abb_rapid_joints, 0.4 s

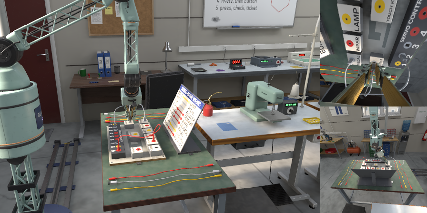R joints -2 60 121 -86 -30 -3, 649 193 898, 0 50 -87, -100 0 0, 14. Torso joints 346. Base. Camera 489 -1459 1556, 20 92 -34, 98 -21 0
MoveAbsJ [-2.2,59.8,121.4,-85.8,-30.2,-2.5], vmax, fine, tool0;
g_MoveTo 13.5;
Set_torso [346.0];
Set_base [0.0,0.0,0.0];

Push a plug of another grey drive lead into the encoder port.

MoveAbsJ [-2.2,60.9,120.9,-84.7,-30.3,-3.7], vmax, fine, tool0;
g_MoveTo 0.0;
Set_base [-0.1,0.0,0.0];
